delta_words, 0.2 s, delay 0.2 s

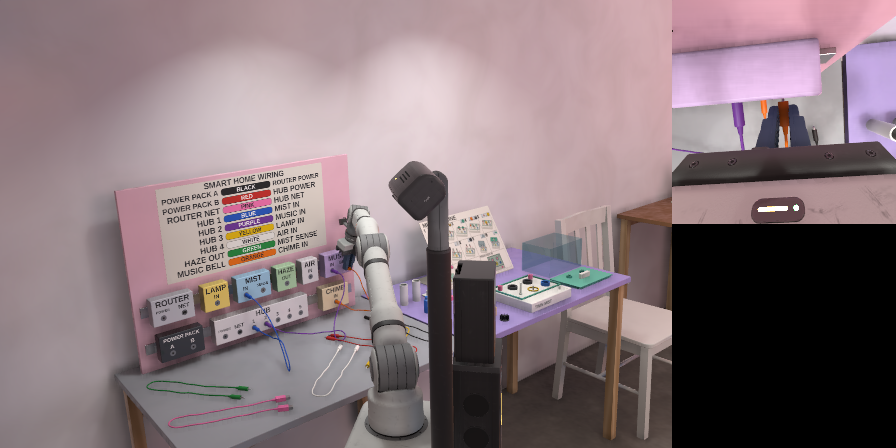R 0 737 2257, -22 93 29, 82 1 58, 11. Base. Camera 1691, -1 25 97, 100 6 0

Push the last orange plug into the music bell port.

R left 5 away 7 tipaway 1 close 11 B500500500
